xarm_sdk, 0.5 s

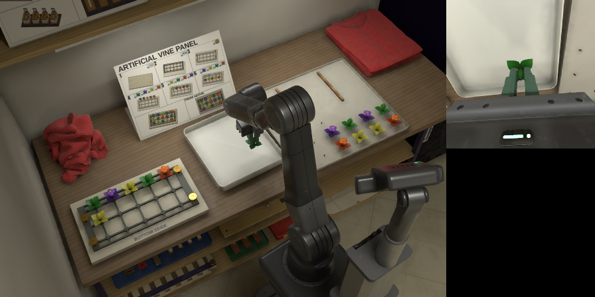R 497 -90 94, 0 -1 -100, -11 -99 1, 12. Base. Camera -438 561 1520, 53 -30 -79, -55 -84 -5
arm.set_servo_cartesian([496.8, -90.0, 94.4, 179.5, -0.2, -6.3])
arm.set_gripper_position(93)
base.move(0.0, 0.0, 0.0)

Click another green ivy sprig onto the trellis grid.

arm.set_servo_cartesian([508.0, 36.6, 97.4, 179.9, -0.1, -6.3])
arm.set_gripper_position(0)
